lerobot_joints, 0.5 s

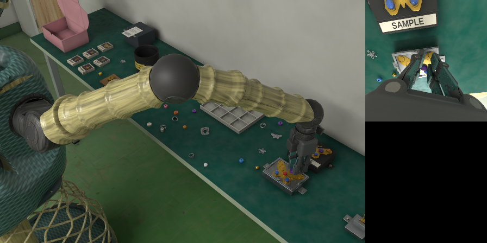R joints 159 50 -25 85 -38 -55 8, 577 -831 868, 0 0 -100, -54 -84 1, 16. Torso joints 522. Camera -355 -1189 1923, 55 51 -66, 65 -76 -5
{"j1.pos": 158.9, "j2.pos": 50.5, "j3.pos": -25.3, "j4.pos": 84.7, "j5.pos": -38.2, "j6.pos": -54.8, "j7.pos": 8.1, "grip.pos": 15, "t1.pos": 522.4}

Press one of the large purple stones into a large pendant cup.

{"j1.pos": 156.9, "j2.pos": 52.0, "j3.pos": -24.7, "j4.pos": 83.7, "j5.pos": -38.2, "j6.pos": -53.7, "j7.pos": 7.4, "grip.pos": 8, "t1.pos": 522.3}
